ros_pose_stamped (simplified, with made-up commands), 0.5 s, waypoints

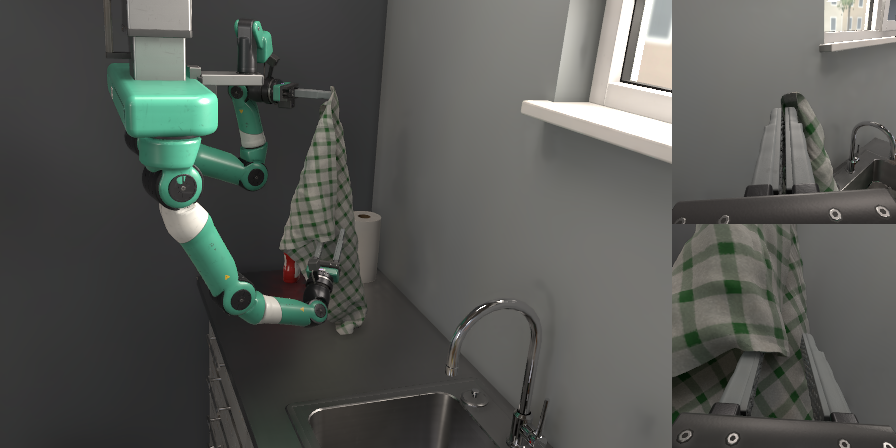R 449 36 304, 45 66 60, 83 -56 0, 36. L 439 99 658, 77 -63 3, -63 -77 0, 2. Base. Camera -193 -1564 927, 35 88 -33, 93 -36 6
right_pose: {position: {x: 0.4491, y: 0.0360, z: 0.3044}, orientation: {x: -0.395, y: -0.209, z: -0.790, w: 0.420}}
right_gripper: {position: 0.0356}
left_pose: {position: {x: 0.4388, y: 0.0990, z: 0.6583}, orientation: {x: 0.657, y: -0.233, z: 0.675, w: 0.242}}
left_gripper: {position: 0.0021}
base: {forward: 0.0000, left: 0.0000, turn_left: 0.000}

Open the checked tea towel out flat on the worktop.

right_pose: {position: {x: 0.4493, y: 0.0363, z: 0.3069}, orientation: {x: -0.395, y: -0.209, z: -0.790, w: 0.420}}
right_gripper: {position: 0.0256}
left_pose: {position: {x: 0.4388, y: 0.0990, z: 0.6584}, orientation: {x: 0.656, y: -0.233, z: 0.676, w: 0.242}}
left_gripper: {position: 0.0000}
